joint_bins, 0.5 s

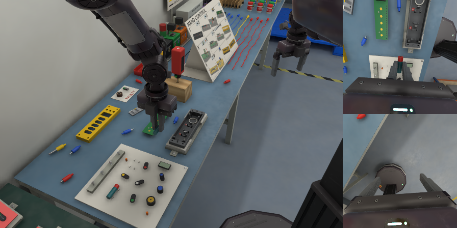R joints -9 0 -5 102 -6 -93 11, 403 -186 936, 0 0 -100, 0 -100 0, 110. L joints 57 76 -109 105 -41 -19 67, 293 375 903, 0 0 -100, -70 -71 0, 13. Torso joints 946. Base. Camera -353 550 1493, 74 -25 -63, -33 -94 -1

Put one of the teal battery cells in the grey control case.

128 128 127 129 128 128 129 255 115 70 133 106 125 111 163 1 128 128 128 128
